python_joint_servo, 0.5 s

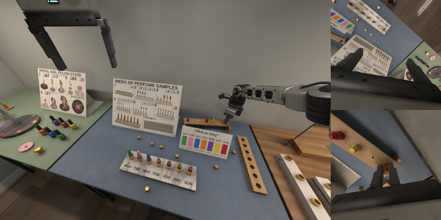R joints 86 48 -117 52 -72 65 -37, 525 -450 69, 0 0 -100, 61 -79 0, 15. L joints 128 29 -96 83 -59 106 -123, 431 130 462, 0 0 -100, 0 100 0, 110. Torso joints 446. Base. Camera 124 -13 548, 76 -12 -64, -16 -99 0
right.servo_j([1.497, 0.840, -2.043, 0.902, -1.265, 1.129, -0.651])
right.gripper.move(0.015)
left.servo_j([2.226, 0.507, -1.678, 1.446, -1.022, 1.848, -2.155])
left.gripper.move(0.110)
torso.move(0.446)
base.move(0.000, 0.000, 0.000)

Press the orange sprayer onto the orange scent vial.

right.servo_j([1.599, 0.887, -2.041, 0.982, -1.295, 1.210, -0.615])
right.gripper.move(0.000)
